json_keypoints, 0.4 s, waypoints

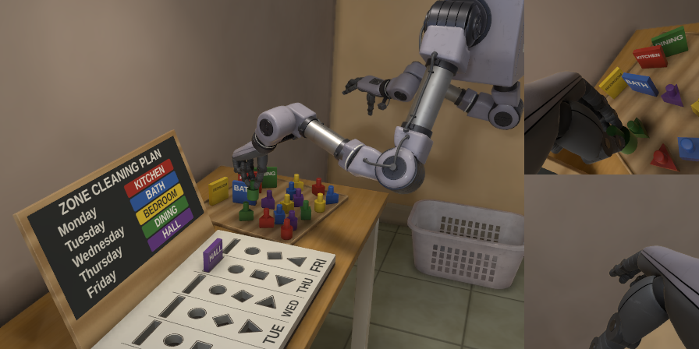R 482 -303 211, 52 -44 -74, 82 1 57, 96, tips 15 -12 123, 26 105 124, 5 106 125, -16 106 122, -40 102 103. L 479 365 136, 1 0 -100, -95 30 -1, 8, tips 15 -33 124, 21 -56 126, 5 -56 125, -12 -41 58, -27 -38 53. Base. Camera -325 1542 745, 51 -77 -38, -83 -55 0
{"right": {"points": [420.1, -250.8, 299.6, 434.5, -303.7, 178.1, 529.7, -302.8, 244.4], "thumb": [15.0, -12.0, 123.1], "index": [25.9, 105.4, 124.4], "middle": [5.0, 106.3, 125.3], "ring": [-16.1, 106.2, 121.7], "little": [-39.7, 102.0, 103.2]}, "left": {"points": [477.9, 364.7, 256.1, 466.1, 369.0, 136.0, 492.4, 360.8, 136.3], "thumb": [14.9, -33.4, 124.3], "index": [21.2, -56.1, 125.7], "middle": [5.0, -55.7, 124.9], "ring": [-11.5, -40.6, 57.9], "little": [-27.2, -37.9, 53.2]}, "base": [0.0, 0.0, 0.000]}

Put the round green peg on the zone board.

{"right": {"points": [420.0, -250.2, 299.5, 434.4, -303.3, 178.1, 529.5, -302.5, 244.5]}, "left": {"points": [420.2, 455.3, 254.4, 413.1, 457.8, 134.2, 430.1, 447.3, 134.6], "thumb": [17.9, -54.1, 116.9], "index": [20.2, -43.7, 120.8], "middle": [5.0, -47.5, 120.8], "ring": [-11.5, -42.2, 56.1], "little": [-27.1, -38.6, 51.6]}, "base": [0.1, 0.0, 0.000]}
